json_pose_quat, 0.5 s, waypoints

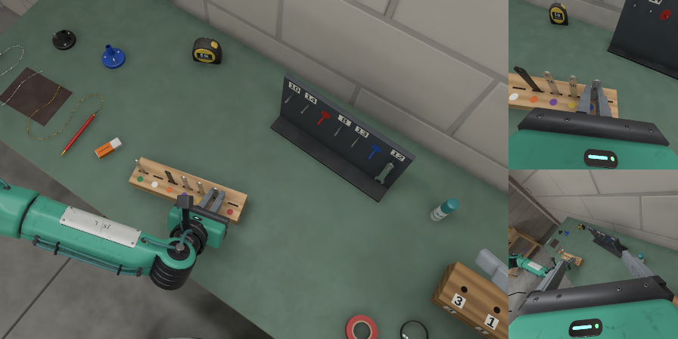R 625 -252 424, 41 76 -51, 71 -61 -34, 110. L 550 194 67, 82 19 -54, 23 -97 1, 11. Camera 352 -40 971, 30 21 -93, 57 -82 0
{"right": {"position": [0.625, -0.252, 0.424], "rotation": [0.333, -0.820, -0.286, -0.367], "gripper": 0.110}, "left": {"position": [0.550, 0.194, 0.067], "rotation": [0.054, -0.872, -0.105, -0.475], "gripper": 0.011}}

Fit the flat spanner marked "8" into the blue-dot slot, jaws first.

{"right": {"position": [0.625, -0.253, 0.424], "rotation": [0.332, -0.820, -0.287, -0.367]}, "left": {"position": [0.550, 0.194, 0.066], "rotation": [0.054, -0.872, -0.105, -0.474], "gripper": 0.000}}
